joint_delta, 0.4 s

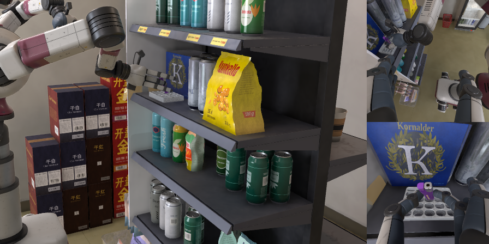R joints 118 31 53 120 24 73 18, 643 -138 315, 94 -4 -34, 1 -99 14, 17, tips 0 -17 145, 23 83 143, 0 17 145, -23 83 143. L joints 130 58 86 132 126 47 -98, 364 46 461, 17 -75 -64, -98 -16 -7, 126, tips 0 76 145, 23 -74 147, 0 -74 147, -23 -74 147. Torso joints 255. Camera -81 -1674 630, 46 85 -27, 88 -47 2

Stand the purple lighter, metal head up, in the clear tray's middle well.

R497496500505498508505485t500504499i500501499m500494498r500501499
